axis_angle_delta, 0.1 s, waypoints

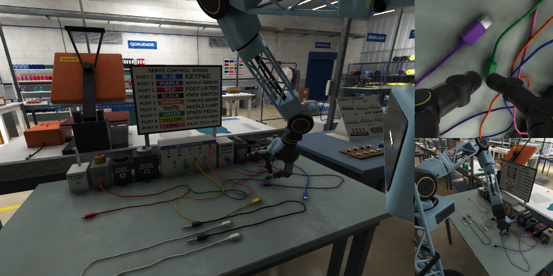R 476 -370 48, 34 -21 -92, 92 -14 37, 5, tips 0 -15 175, 30 123 158, 0 13 177, -30 124 158. Camera 196 412 451, 61 -73 -30, -77 -64 -1

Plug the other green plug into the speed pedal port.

position: 0.6 -0.2 -0.1; rotation: -0.14 -0.97 0.21 4.7; gripper: 0.9; thumb: 0.0 -0.2 0.0; index: 0.0 0.2 -0.2; middle: 0.0 0.3 0.1; ring: 0.0 0.1 -0.1
